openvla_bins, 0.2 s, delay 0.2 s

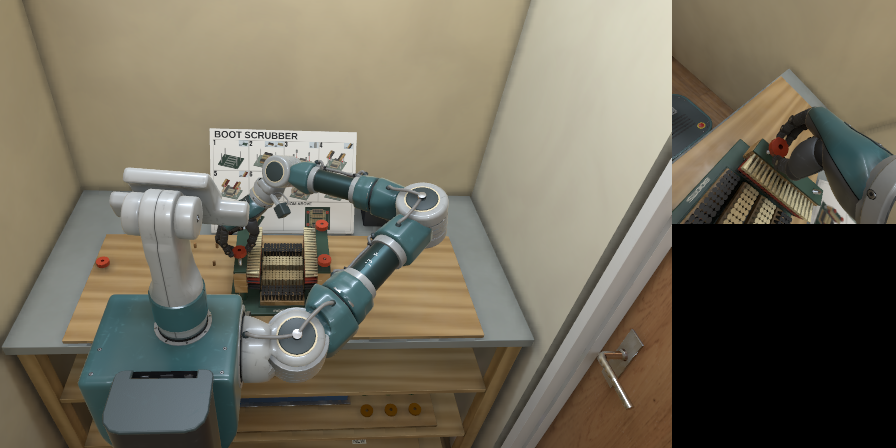R -223 57 1168, -7 77 64, -97 11 -23, 22, tips 15 29 124, 24 68 125, 6 65 125, -10 43 56, -22 42 51. Base. Camera 996, 7 -76 -64

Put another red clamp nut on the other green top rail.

128 132 131 128 128 128 17 128 129 128 128 128 128 128 128 128 128 128 128 128 128 128 128 128 128
